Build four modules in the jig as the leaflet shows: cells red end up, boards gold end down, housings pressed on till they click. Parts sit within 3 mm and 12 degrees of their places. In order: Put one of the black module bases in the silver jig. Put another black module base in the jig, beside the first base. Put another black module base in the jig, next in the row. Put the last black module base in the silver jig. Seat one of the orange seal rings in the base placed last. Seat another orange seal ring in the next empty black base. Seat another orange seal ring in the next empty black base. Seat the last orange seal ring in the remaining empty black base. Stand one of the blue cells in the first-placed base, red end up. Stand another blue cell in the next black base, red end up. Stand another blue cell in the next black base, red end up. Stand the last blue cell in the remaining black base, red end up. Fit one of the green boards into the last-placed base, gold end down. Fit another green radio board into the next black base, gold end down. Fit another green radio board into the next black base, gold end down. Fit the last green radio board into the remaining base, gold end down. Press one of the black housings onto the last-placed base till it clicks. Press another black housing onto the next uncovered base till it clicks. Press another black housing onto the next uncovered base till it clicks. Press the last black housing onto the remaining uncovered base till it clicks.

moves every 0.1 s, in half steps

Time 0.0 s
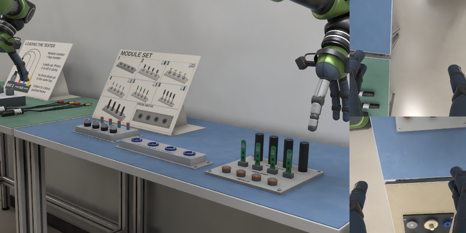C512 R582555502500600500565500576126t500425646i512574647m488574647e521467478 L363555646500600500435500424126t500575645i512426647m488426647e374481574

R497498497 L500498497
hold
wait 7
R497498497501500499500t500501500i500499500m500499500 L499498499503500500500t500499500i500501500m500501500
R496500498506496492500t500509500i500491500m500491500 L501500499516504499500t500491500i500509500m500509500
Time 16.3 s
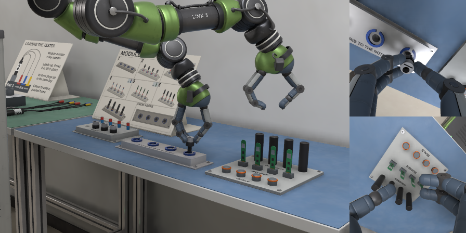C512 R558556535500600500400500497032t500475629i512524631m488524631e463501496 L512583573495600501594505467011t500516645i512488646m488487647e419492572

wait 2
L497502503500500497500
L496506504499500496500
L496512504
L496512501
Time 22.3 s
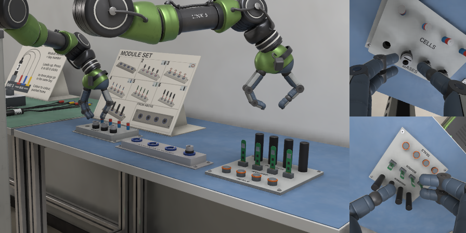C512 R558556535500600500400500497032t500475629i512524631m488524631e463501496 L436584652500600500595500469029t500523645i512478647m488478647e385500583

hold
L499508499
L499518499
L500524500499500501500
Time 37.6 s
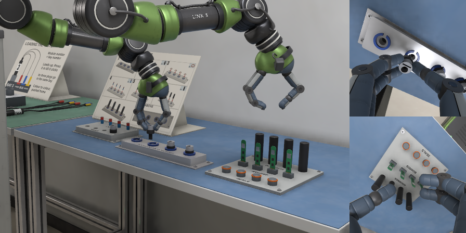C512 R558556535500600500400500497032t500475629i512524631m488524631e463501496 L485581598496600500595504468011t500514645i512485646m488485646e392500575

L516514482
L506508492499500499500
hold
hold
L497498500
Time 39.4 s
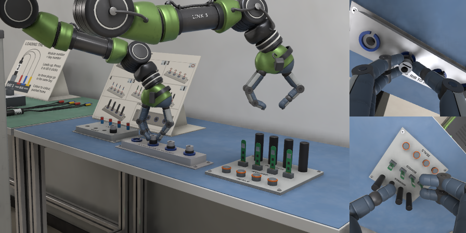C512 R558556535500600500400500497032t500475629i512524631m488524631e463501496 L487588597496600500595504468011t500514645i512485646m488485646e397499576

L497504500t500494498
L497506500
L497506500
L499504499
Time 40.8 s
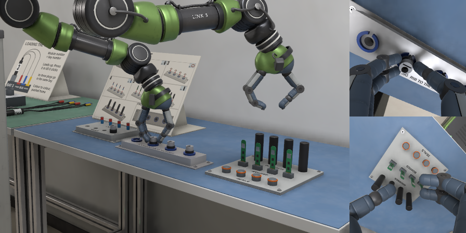C512 R558556535500600500400500497032t500475629i512524631m488524631e463501496 L487589597496600500595504468020t500518645i512481647m488481647e397499576

Li500497500m500497500
Lt500503500
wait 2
L499494499
L499488499
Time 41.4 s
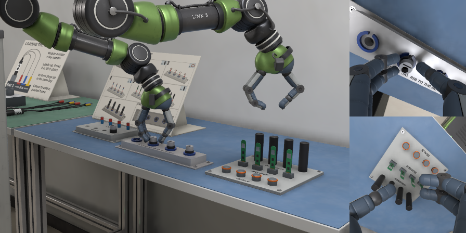C512 R558556535500600500400500497032t500475629i512524631m488524631e463501496 L487589597496600500595504468026t500522645i512479647m488479647e397499576

L497478500
L494470503t500502500i500498500m500498500
L484466516
L469466534m500499500
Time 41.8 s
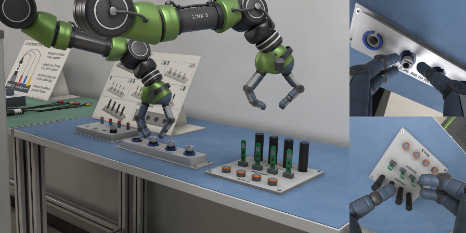C512 R558556535500600500400500497032t500475629i512524631m488524631e463501496 L486585597496600501595504468028t500523645i512478647m488478647e395500575

L445474561499500499500
L425484583500498497500
L412492599500498497500
L405496606
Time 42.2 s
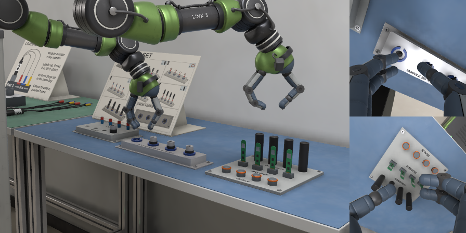C512 R558556535500600500400500497032t500475629i512524631m488524631e463501496 L476582609497600500595502468029t500524645i512477647m488478647e388501575

L405496609500498497500
L404498607
L411498600503498497500
L419502589
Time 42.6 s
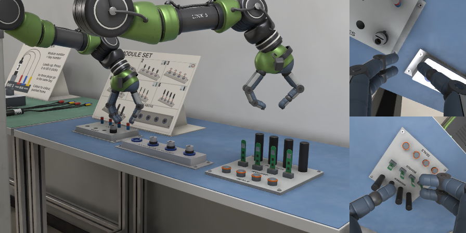C512 R558556535500600500400500497032t500475629i512524631m488524631e463501496 L461582627500600500595500469029t500524645i512477647m488478647e385501575

L441508565501500499500
L462514541
L480512520
hold
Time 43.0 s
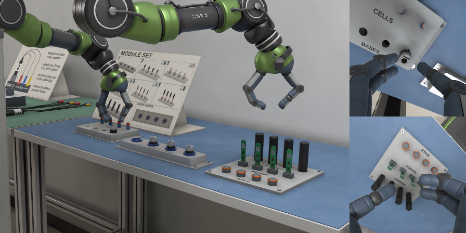C512 R558556535500600500400500497032t500475629i512524631m488524631e463501496 L453583636501600500595499469029t500524645i512477647m488478647e385501577

hold
hold
hold
L500510500
L501520499
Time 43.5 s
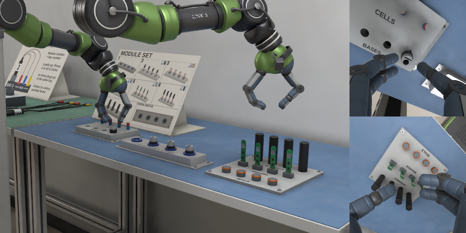C512 R558556535500600500400500497032t500475629i512524631m488524631e463501496 L453584636500600500595500469029t500524645i512477647m488478647e385501577

L501528499
L499528499
L499520499
L499514499500500500500
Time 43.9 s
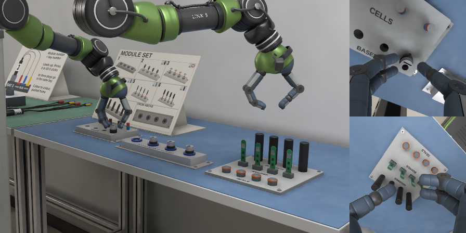C512 R558556535500600500400500497032t500475629i512524631m488524631e463501496 L453589636500600500595500469029t500524645i512477647m488478647e386500579

hold
hold
hold
Lt500496500i500505500m500505500
Lt500495500
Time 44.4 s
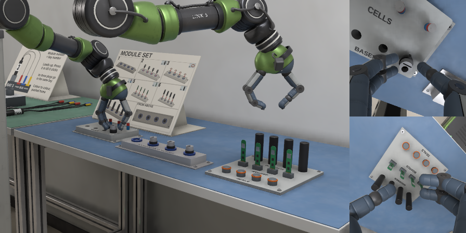C512 R558556535500600500400500497032t500475629i512524631m488524631e463501496 L453590636500600500595500469028t500523645i512478647m488478647e386500579

Lt500495500i500505500m500505500
Lt500495500i500505500m500505500
Lt500495500i500505500m500505500
Lt500495500i500505500m500505500
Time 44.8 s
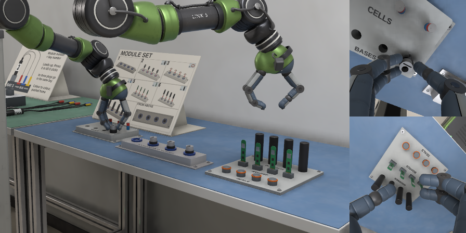C512 R558556535500600500400500497032t500475629i512524631m488524631e463501496 L453590636500600500595500469016t500517645i512484647m488484647e386500579

Lt500495500i500506500m500506500
Lt500499499i500502499m500502499
Lt500496498i500504498m500504498
Lt500492496i500506497m500506497
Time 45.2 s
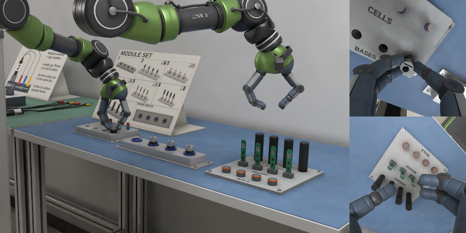C512 R558556535500600500400500497032t500475629i512524631m488524631e463501496 L453590636500600500595500469013t500516646i512486647m488486647e386500579

Lm500505498
Lm500505498
hold
Lt500493498
hold
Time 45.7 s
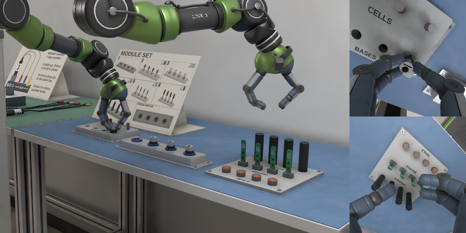C512 R558556535500600500400500497032t500475629i512524631m488524631e463501496 L453590636500600500595500469012t500515645i512486647m488486647e386500579

hold
L497490500
L497478500
L497462500
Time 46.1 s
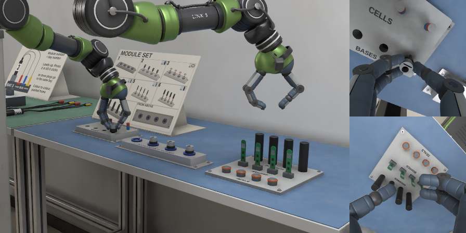C512 R558556535500600500400500497032t500475629i512524631m488524631e463501496 L453588636500600500595500469012t500515645i512486647m488486647e386500579

L500450497
L510450484
L524458467499500501500
L542474441
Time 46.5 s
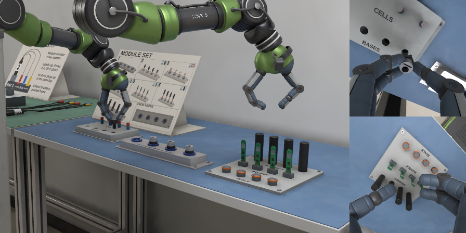C512 R558556535500600500400500497032t500475629i512524631m488524631e463501496 L454581635500600500595500469012t500515645i512486647m488486647e384501576

L559488421
L569498405500500503500
L572504400
L569508405500502503500
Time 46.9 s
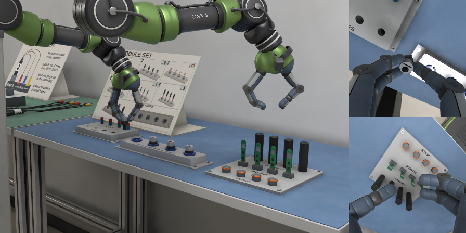C512 R558556535500600500400500497032t500475629i512524631m488524631e463501496 L465580621498600500595502469011t500515645i512486647m488486647e384501574

L559510418
L541514442499502501500
L524514462
L510512482
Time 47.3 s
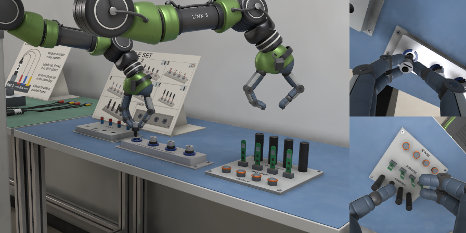C512 R558556535500600500400500497032t500475629i512524631m488524631e463501496 L473582609496600500595504468011t500515645i512486647m488486647e386501574

hold
hold
hold
hold
L499502499
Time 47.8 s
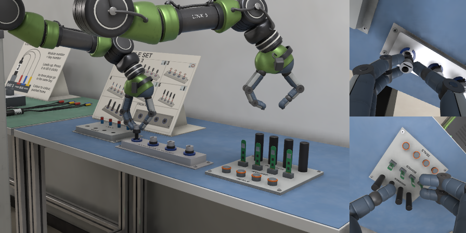C512 R558556535500600500400500497032t500475629i512524631m488524631e463501496 L474583609497600499595503468011t500515645i512486647m488486647e387501574

L500506500
L500510500
L500512500
L499514499
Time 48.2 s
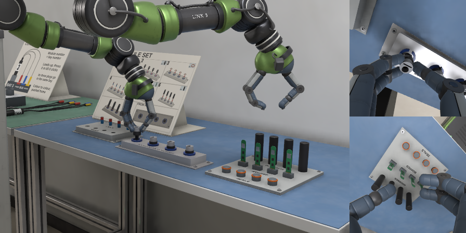C512 R558556535500600500400500497032t500475629i512524631m488524631e463501496 L474585609496600499595503468011t500515645i512486647m488486647e388501574

L499514499
L496514499
L497512500
L497510500
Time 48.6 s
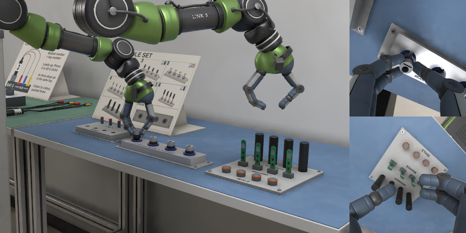C512 R558556535500600500400500497032t500475629i512524631m488524631e463501496 L474587609497600499595503468011t500515645i512486647m488486647e388501575

L500508500
L499506499
L499504499
L499506499
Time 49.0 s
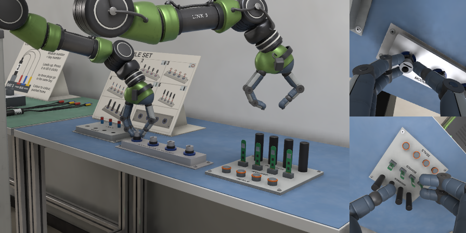C512 R558556535500600500400500497032t500475629i512524631m488524631e463501496 L474588608497600499595503468011t500515645i512486647m488486647e389501575

L499506499
hold
L497502500
hold
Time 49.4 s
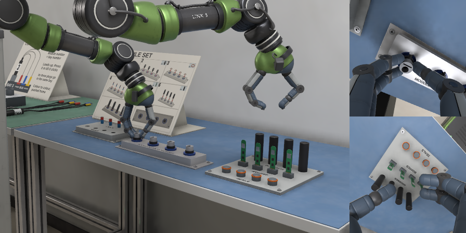C512 R558556535500600500400500497032t500475629i512524631m488524631e463501496 L474589609497600499595503468011t500515645i512486647m488486647e389500575

hold
hold
R492506503 Lt500497499i500503499m500503499
R483518506 Lt500499500i500501500m500500501
R469540514 L499494499t500502500i500498500m500498500
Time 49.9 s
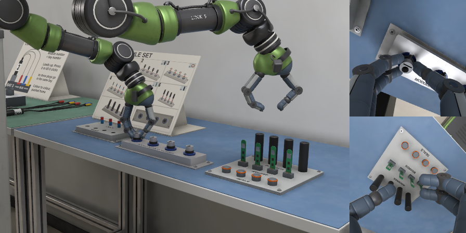C512 R557558535500600500400500497032t500475629i512524631m488524631e463501495 L474589609497600499595503468013t500516645i512486647m488486647e389500575

R453558521 L499488499t500503500i500497500m500497500
R439578530 L499480499t500504500i500496500m500496500
R428592535500498500500 L496470501t500505500i500494500m500494500
R422600538 L490462510i500496500
